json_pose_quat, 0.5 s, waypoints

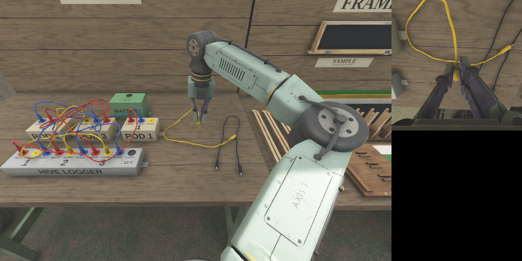R 763 -14 130, 2 3 -100, 4 -100 -2, 11. Base. Head 0 40. Camera 241 0 502, 77 0 -64, 0 -100 0
{"arm": {"position": [0.763, -0.014, 0.130], "rotation": [0.013, -1.000, -0.018, -0.012], "gripper": 0.011}, "base": [0.000, 0.000, 0.000], "head": [0.000, 0.700]}

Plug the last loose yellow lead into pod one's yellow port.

{"arm": {"position": [0.774, 0.045, 0.222], "rotation": [0.053, -0.956, -0.023, -0.288], "gripper": 0.000}, "base": [0.000, -0.001, 0.000]}
